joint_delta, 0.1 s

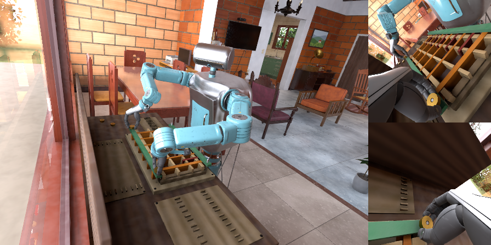R joints 112 13 -107 99 66 -95 126, 546 -73 69, 0 1 -100, 77 -64 0, 23, tips 15 28 124, 24 65 125, 6 66 125. L joints 103 55 -98 67 131 -83 -92, 544 340 71, 1 0 -100, 16 99 0, 23, tips 16 -28 124, 25 -66 126, 7 -66 125. Torso joints 204. Base. Camera 815 962 586, -46 -79 -40, -88 45 13

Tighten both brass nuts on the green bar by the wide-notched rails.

R472424522358591387656485t501508498i499493498m500496499 L497389491355478327263485t497491498i499505499m500505498 B500500500
